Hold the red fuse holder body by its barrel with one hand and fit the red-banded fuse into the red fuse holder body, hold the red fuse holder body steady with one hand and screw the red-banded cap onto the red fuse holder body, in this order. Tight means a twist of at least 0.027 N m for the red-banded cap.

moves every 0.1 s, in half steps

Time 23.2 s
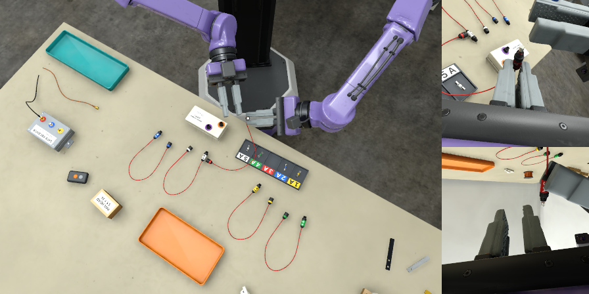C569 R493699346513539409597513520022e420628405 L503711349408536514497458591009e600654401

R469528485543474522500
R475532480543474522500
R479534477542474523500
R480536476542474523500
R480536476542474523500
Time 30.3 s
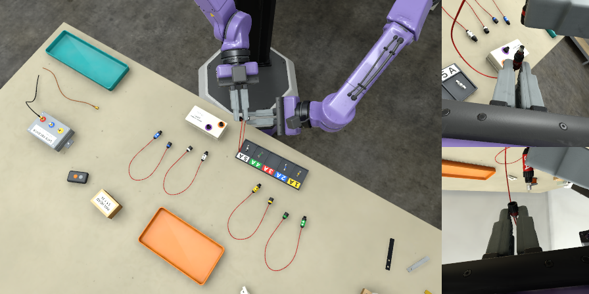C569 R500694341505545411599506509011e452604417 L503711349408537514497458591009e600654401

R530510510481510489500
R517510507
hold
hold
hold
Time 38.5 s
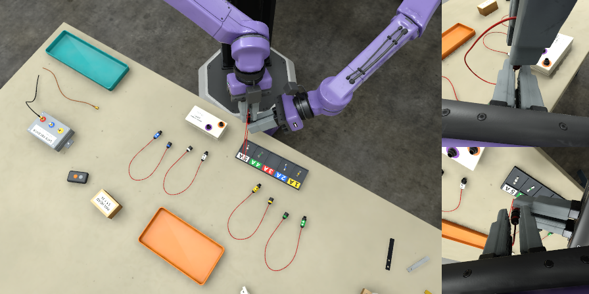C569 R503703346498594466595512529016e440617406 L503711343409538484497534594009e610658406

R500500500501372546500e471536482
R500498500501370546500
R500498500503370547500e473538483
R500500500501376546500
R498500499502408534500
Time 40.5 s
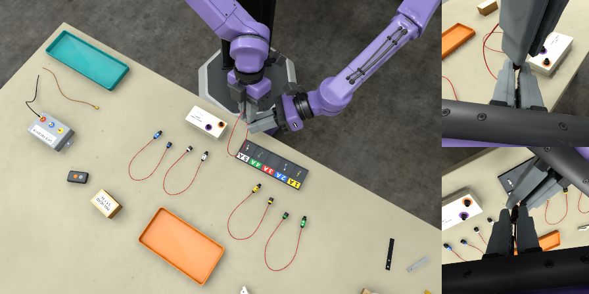C569 R503703346499594466566476429011e449609412 L503711343409537484497534594009e610658406

R500498500499488504505e494504495
R500500500501430526500
R499500502502390541500e456530473
R498500499502370548500
R498500499502364548500
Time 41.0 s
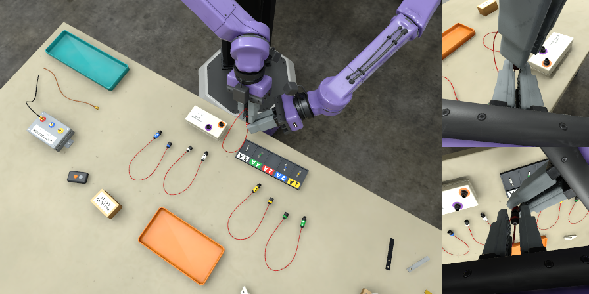C569 R503703346498594466588486456016e446611409 L503711343409538484497534594009e610658406

R498500499502362551500e457540474
R500500500502362551500
R500500500502360551500
R500500500502360551500e467540478
R500500500503360550500
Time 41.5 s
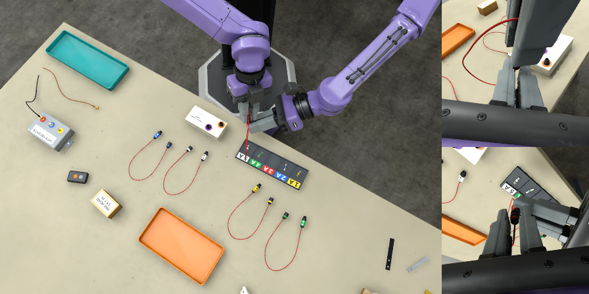C569 R503703346498594466589517542016e439618405 L503711343409538484497534594009e610658406

R500500500503362550500e468542479
R498500499503362550500
R500500500501360550500
R500500500501360550500e478536486
R500500500501360550500
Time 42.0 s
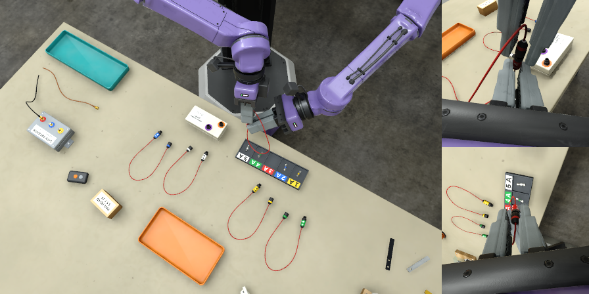C569 R503703346499594466514534593016e434625402 L503711343409538484497534594009e610658406

R500498500502360551500e481540486
R500500500502360551500
R500500500502368548500
R500500500501400536500
R500500500500446520491e494516495
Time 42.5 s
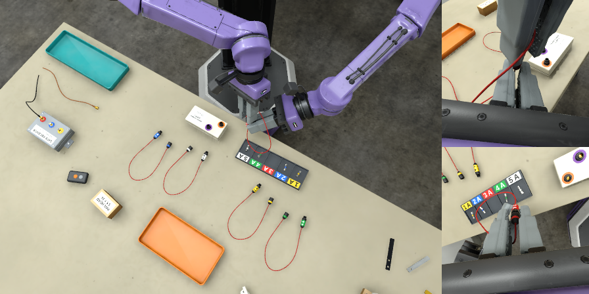C569 R503703346498594466430523567016e431631400 L503711343409538484497534594009e610658406

R500498500499512494500
R500500500499570474500
R500500500498610459500e511474508
R500500500497630453500
R500500500498638452500e517470510
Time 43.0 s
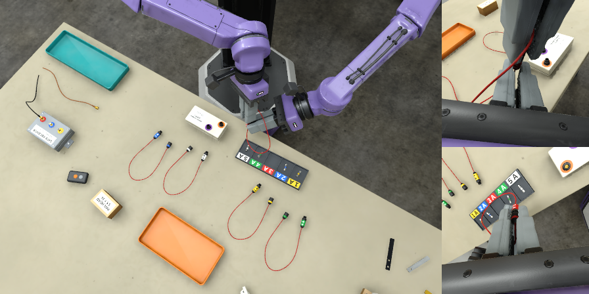C569 R503703346499594466460531586011e431629401 L503711343409538484497534594009e610658406

R500500500499638450500
R500500500498640449500e519468511
R500500500498640449500
R499500502498640449500e524464515
R499500502498640449500
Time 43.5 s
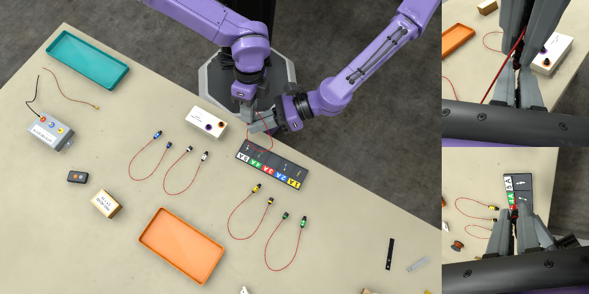C569 R503703346498594466544531584011e435622403 L503711343409538484497534594009e610658406

R500500500498640449500e527466517
R500500500498640449500
R500500500498640449500e531466518
R500500500498640449500
R500500500498638449500
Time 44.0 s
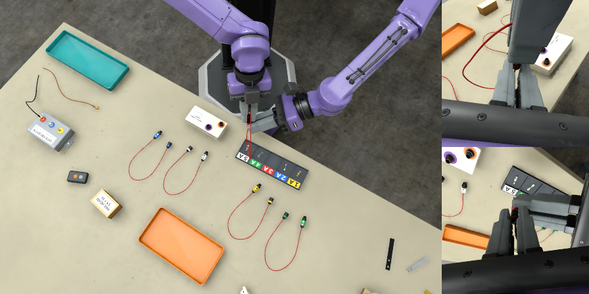C569 R503703346498594466600504505011e441615407 L503711343409538484497534594009e610658406

R500500500498638449500e541464525
R500500500498638449500
R500500500498634452500e543470526
R500500500499600464500
hold
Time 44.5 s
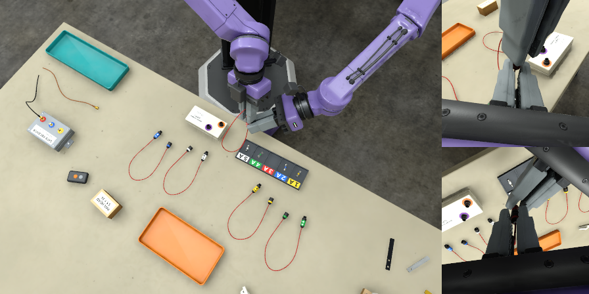C569 R503703346498594466565475429011e449609411 L503711343409538484497534594009e610658406

R500500500500526490500
hold
hold
hold
R500500500500494503510
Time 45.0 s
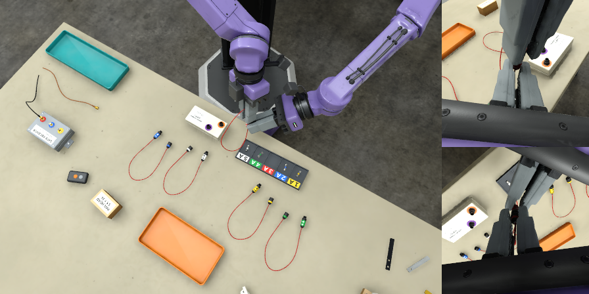C569 R503703346499594466556472422011e450608412 L503711343409538484497534594009e610658406

R500500500501460516505
R500500500502422528500e471520482
R499500502502388541500 L500500500
R500500500503370547500e453534473
R498500499502364548500
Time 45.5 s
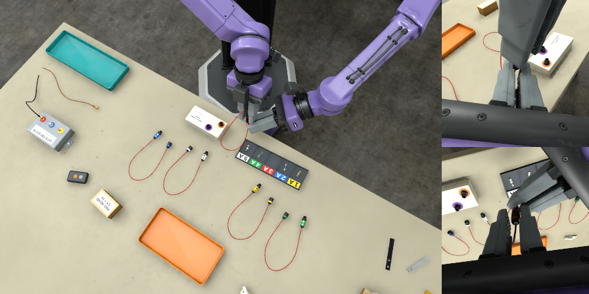C569 R503704346498594466588486456016e446611409 L503711343409538484497534594009e610658406

R498500499501362550500e456540473
R500498500501362550500
R500500500502360551500e462540477
R500500500502360551500
R500500500502360551500e470542480
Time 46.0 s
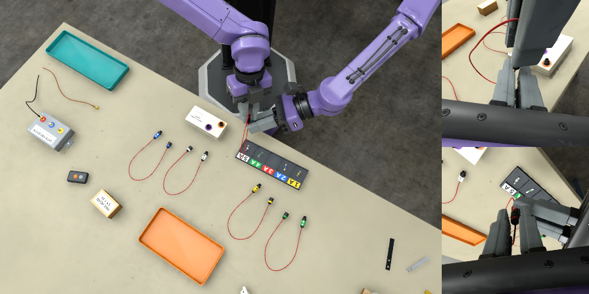C569 R503703346498594466589517542016e438619405 L503711343409538484497534594009e610658406

R500500500502360551500
R500500500502362551500e473540483
R500498500502362551500
R500500500502362551500
R500500500502360551500e479536487
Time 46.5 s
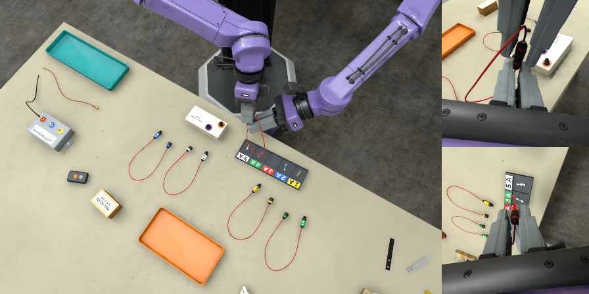C569 R503703346498594466514534593016e434625402 L503711343409538484497534594009e610658406

R498500499502360551500
R500500500502360551500e479540487
R500500500503368547500
R500500500501400536500
R500500500501446518491
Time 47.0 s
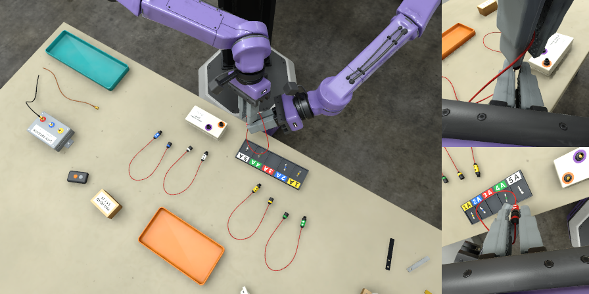C569 R503703346498594466430523568016e430632399 L503711343409538484497534594009e610658406

R500500500501512496500
R500500500499570474500e506486505
R500500500497610460500
R500500500497630453500e513472509
R500498500497636450500
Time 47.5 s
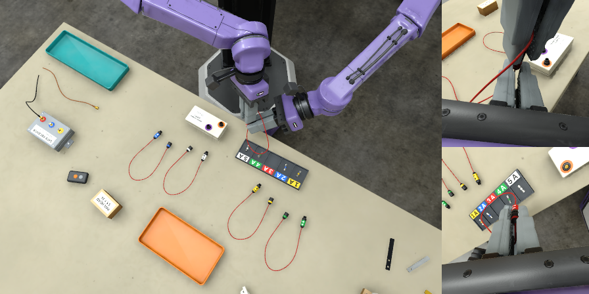C569 R503704346499594466460531586011e431629400 L503711343409538484497534594009e610658406

R500500500498638449500e517468510
R500500500498640449500
R499500502499640450500e521466513
R499500502499640450500
R500498500498640449500e524466515
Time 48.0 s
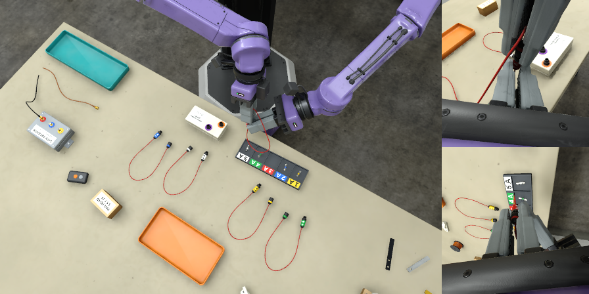C569 R503704346499594466552530580011e435623403 L503711343409538484497534594009e610658406

R500500500498640449500
R500500500498640449500
R500500500498640449500e532464521
R500498500498640449500
R500500500498640449500e536466522
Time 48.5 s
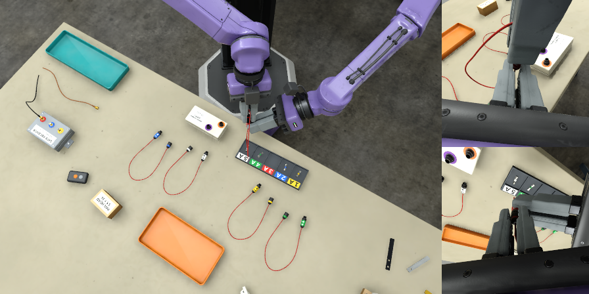C569 R503704346498594466600504505011e441616406 L503711343409538484497534594009e610658406

R500500500498640449500
R500500500498640449500e543464526
R500500500498632452500
R500498500499600464500
R500498500499554482510
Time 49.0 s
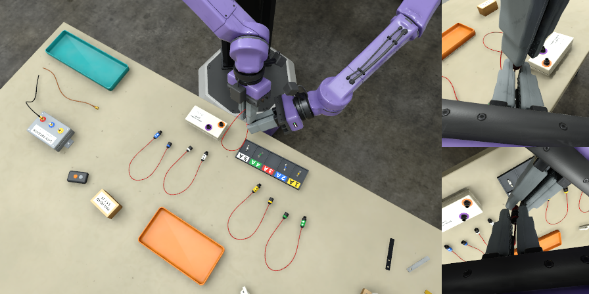C569 R503704346499594466565475429011e449609411 L503711343409538484497534594009e610658406

R500500500501488506505e494504495
R499500502501430526500
R499500502502390541500e456532475
R500500500503370547500
R498500499502362548500
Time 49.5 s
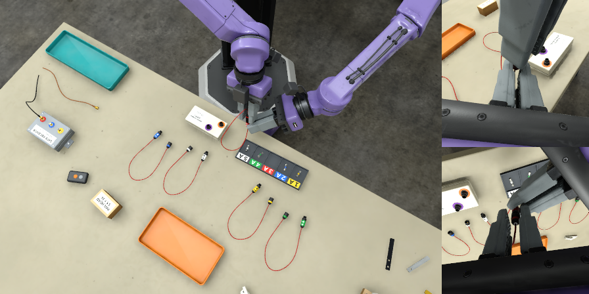C569 R503704346498594466588486455016e445612409 L503711343409538484497534594009e610658406

R498500499502360548500e457540474
R500500500502360551500
R500500500502360551500e463540476
R500500500502362551500
R498500499502362551500e468542479
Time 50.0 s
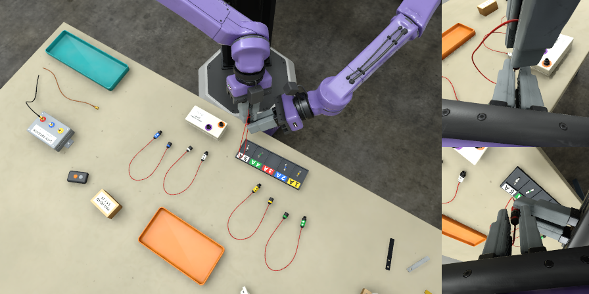C569 R503704346498594466589517542016e438619404 L503711343409538484497534594009e610658406

R498500499502362551500
R500500500502360551500
R500498500503360550500e476538485
R500498500503360550500
R500500500503360550500e478540486
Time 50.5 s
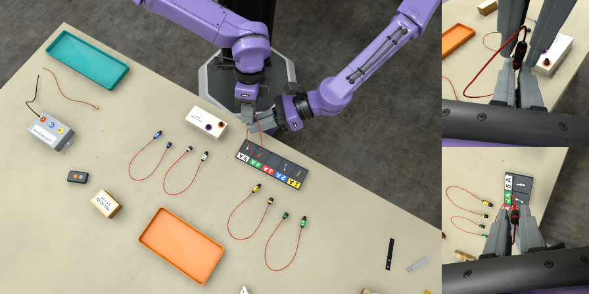C569 R503703346498594466514534593016e433626401 L503711343409538484497534594009e610658406

R500500500501360550500
R500500500501360550500e481536489
R500500500502368548500
R500500500501400536500
R500500500500446520491
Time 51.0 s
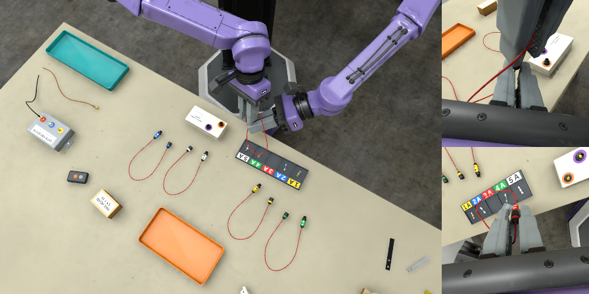C569 R503703346498594466430523567016e430632399 L503711343409538484497534594009e610658406

R500502500499512494500e500500500
R500500500499570474500
R500500500498610459500e510478507
R500500500497630453500
R500500500498638452500e515470511
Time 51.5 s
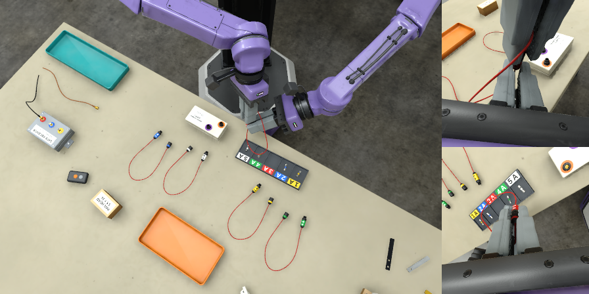C569 R503704346499594466460531586011e431630400 L503711343409538484497534594009e610658406

R500500500499638450500
R500500500498640449500e519468511
R500500500498640449500
R499500502498640449500e522464514
R499500502498640449500
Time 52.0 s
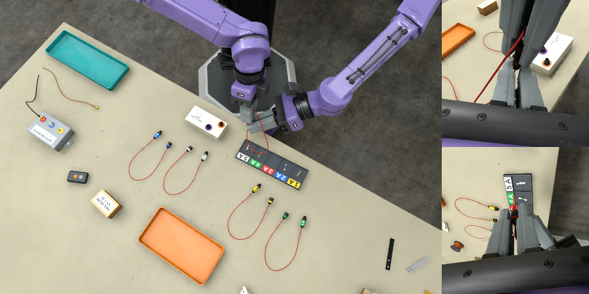C569 R503704346498594466552530580011e435623403 L503711343409538484497534594009e610658406

R500500500498640449500e525464516
R500500500498640449500
R500500500498640449500e531466518
R500500500498640449500
R500500500498640449500e536466522
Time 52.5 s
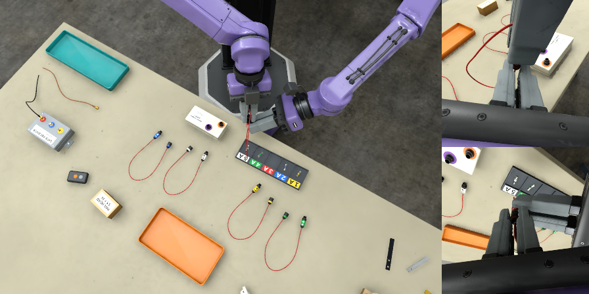C569 R503704346498594466600503505011e440616406 L503711343409538484497534594009e610658406

R500500500498638449500
R500498500498638449500e541466525
R500500500498632452500
R500500500499600464500
hold
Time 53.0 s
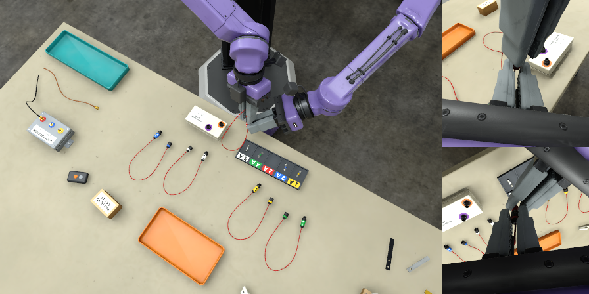C569 R503704346499594466565475429011e448610411 L503711343409538484497534594009e610658406

hold
R500500500500510497500
hold
hold
hold
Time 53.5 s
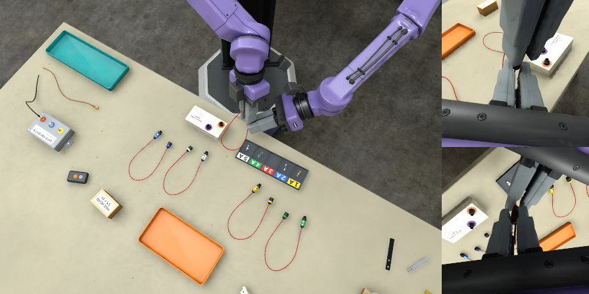C569 R503704346498594466555472421011e450609412 L503711343409538484497534594009e610658406

R500500500501460516510e481512489
R499500502502420528505
R499500502502384541500e454532474
R500500500503368547500
R500500500503362550500e456540473
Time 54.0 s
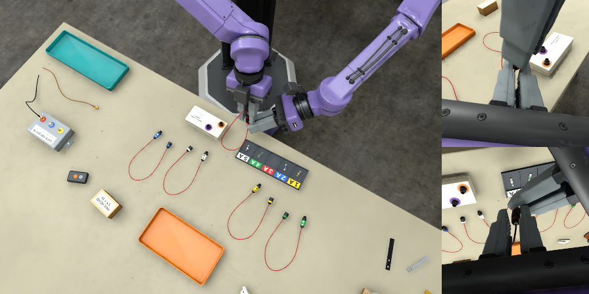C569 R503704346499594466592488463016e445612409 L503711343409538484497534594009e610658406

R501498498502362551500
R498500499502360551500e460542476
R498500499502360551500
R498500499502360551500e465542480
R500500500502360551500
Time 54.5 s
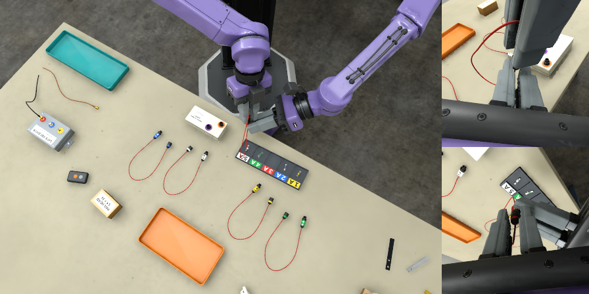C569 R503704346498594466584520550016e438620404 L503711343409538484497534594009e610658406

R500500500501362550500
R500500500502362551500e475538484
R500500500502362551500
R500500500502360551500
R500500500503360550500e479536487
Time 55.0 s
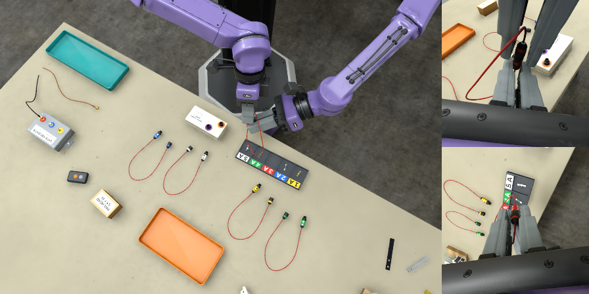C569 R503704346498594466505534594016e433626401 L503711343409538484497534594009e610658406

R500500500503360550500
R500500500502360551500e481536489
R498500499502368548500
R500500500501400536500
R500500500500446520491
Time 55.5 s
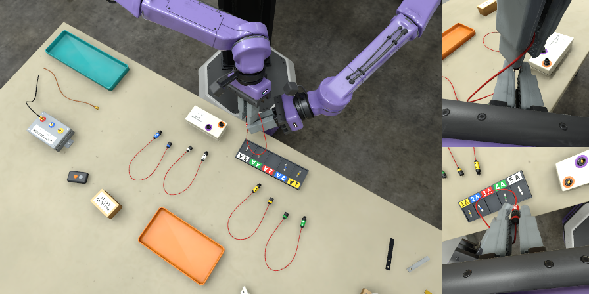C569 R503704346498594466427522564016e430632399 L503711343409538484497534594009e610658406

R499500502499512494500e497500500
R499500502499570474500
R500500500498610459500e507478508
R500500500497630453500
R500500500498636452500e516470509
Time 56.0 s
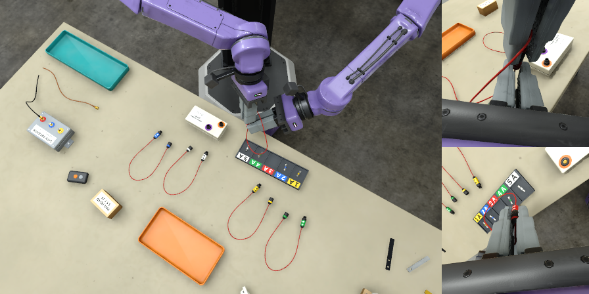C569 R503704346499594466469532590011e431630400 L503711343409538484497534594009e610658406

R500498500498638452500
R500498500498640449500e519468511
R500500500498640449500
R500500500498640449500e521466515
R499500502498640449500
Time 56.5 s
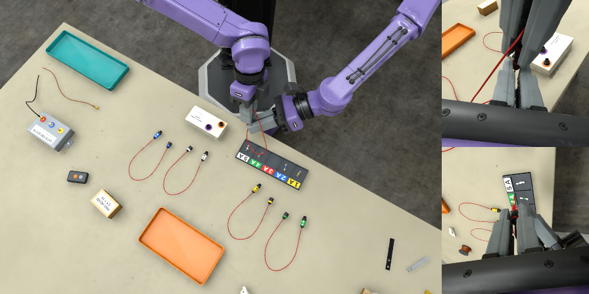C569 R503704346498594466560528575011e435624402 L503711343409538484497534594009e610658406

R499500502498640449500e525464516
R499498502498640449500
R500498500498640449500e529466518
R500500500498640449500
R500500500498640449500e535466520
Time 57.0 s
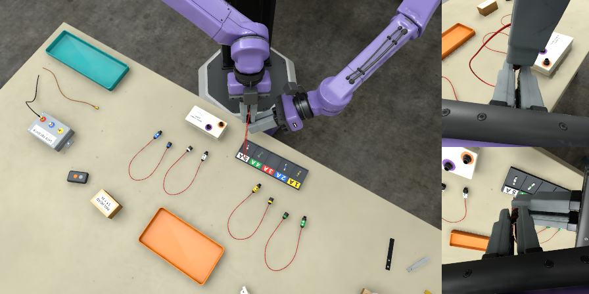C569 R503704346498594466600500496011e440617406 L503711343409538484497534594009e610658406

R500500500498640449500
R500498500498640449500e541464525
R499500502498632452500
R500498500499600464500
R500498500499554482510
